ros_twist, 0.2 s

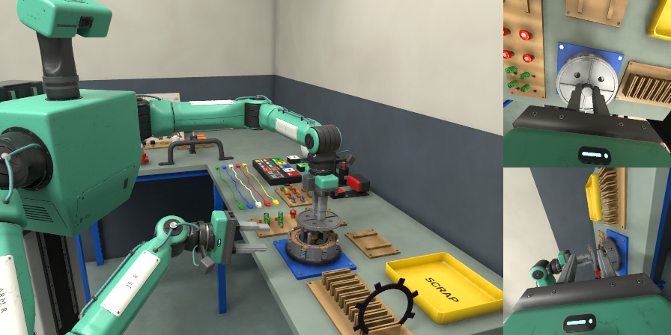R 534 4 147, 85 50 -16, -14 -8 -99, 40. L 646 201 130, 1 1 -100, 51 -86 0, 21. Base. Camera 714 -750 585, -25 91 -33, 97 26 0

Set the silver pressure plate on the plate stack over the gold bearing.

right_twist: {linear: {x: 0.000, y: 0.000, z: 0.000}, angular: {x: 0.00, y: 0.00, z: 0.00}}
right_gripper: {position: 0.040}
left_twist: {linear: {x: -0.052, y: -0.034, z: -0.050}, angular: {x: 0.00, y: 0.00, z: 0.00}}
left_gripper: {position: 0.000}
cmd_vel: {linear: {x: 0.000, y: 0.000}, angular: {z: 0.00}}
